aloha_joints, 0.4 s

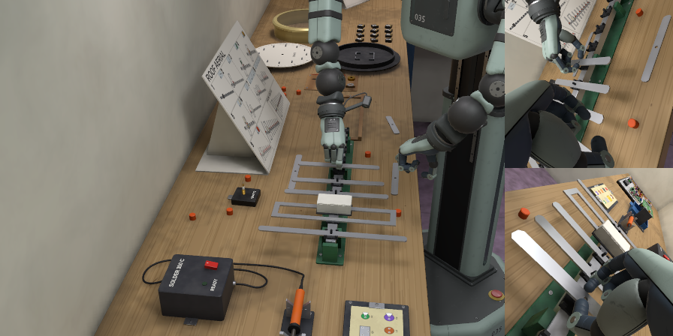R joints 114 -11 22 97 -9 16 -32, 482 72 867, -2 11 -99, 67 74 7, 5, tips 15 27 90, 15 51 92, 5 38 52, -8 36 47. L joints 131 29 -14 106 -32 -26 -91, 442 268 920, 0 0 -100, -28 96 0, 14, tips 14 -21 90, 14 -58 92, 5 -37 62, -9 -34 55. Torso joints 766. Base. Camera 1346 1050 1638, -46 -73 -51, -83 56 -5
[2.294, 0.501, -0.240, 1.844, -0.557, -0.456, -1.589, 0.17, 0.014, -0.021, 0.090, 0.014, -0.058, 0.092, 0.005, -0.037, 0.062, -0.009, -0.034, 0.055, 1.995, -0.188, 0.388, 1.695, -0.162, 0.271, -0.554, 0.06, 0.015, 0.027, 0.090, 0.015, 0.051, 0.092, 0.005, 0.038, 0.052, -0.008, 0.036, 0.047, 0.766, 0.000, 0.000, 0.000]

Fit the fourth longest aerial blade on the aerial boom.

[2.293, 0.501, -0.240, 1.842, -0.557, -0.457, -1.588, 0.17, 0.014, -0.021, 0.091, 0.014, -0.058, 0.092, 0.005, -0.037, 0.062, -0.009, -0.034, 0.055, 1.970, -0.194, 0.380, 1.680, -0.165, 0.280, -0.561, 0.00, 0.015, 0.032, 0.088, 0.016, 0.046, 0.090, 0.005, 0.038, 0.052, -0.008, 0.036, 0.046, 0.766, 0.000, 0.000, 0.000]
